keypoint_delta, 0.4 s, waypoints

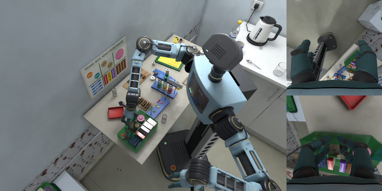R -75 1104 565, -13 98 -18, 60 22 77, 14, tips 19 -16 129, 19 14 129, -19 22 131, -19 -20 131. L 192 872 158, 0 100 1, -99 0 11, 112, tips 19 66 131, 19 -66 131, -19 -66 131, -19 66 131. Base. Camera 1190, 1 82 57, 100 -1 0

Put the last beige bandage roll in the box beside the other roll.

R502508499496499500501501507t500499500i500500500m500493498r500507498 L500500500500500500500500500 B500500500
